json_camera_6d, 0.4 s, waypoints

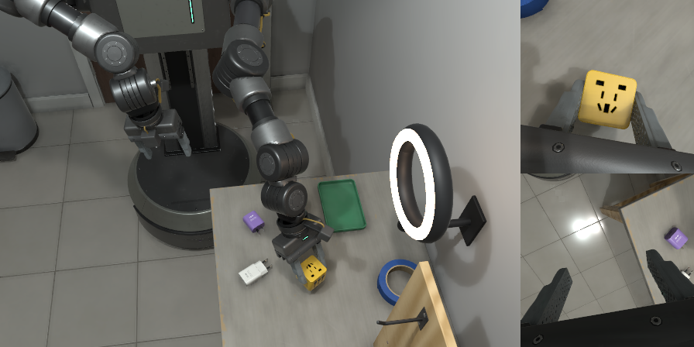R -213 -50 1191, 18 54 82, 98 -6 -17, 84. L 115 217 1163, 32 82 48, -77 52 -37, 49. Camera 1948, 0 -58 -82
{"right": {"position": [-0.213, -0.050, 1.191], "rotation": [0.044, -0.837, 0.545, 0.983, -0.061, -0.173], "gripper": 0.084}, "left": {"position": [0.115, 0.217, 1.163], "rotation": [0.554, 0.251, -0.794, -0.768, 0.521, -0.371], "gripper": 0.049}}

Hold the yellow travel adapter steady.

{"right": {"position": [-0.143, -0.050, 1.211], "rotation": [0.349, -0.916, 0.198, 0.708, 0.119, -0.696], "gripper": 0.070}, "left": {"position": [0.100, 0.137, 1.152], "rotation": [0.276, 0.494, -0.825, -0.940, 0.316, -0.125], "gripper": 0.039}}
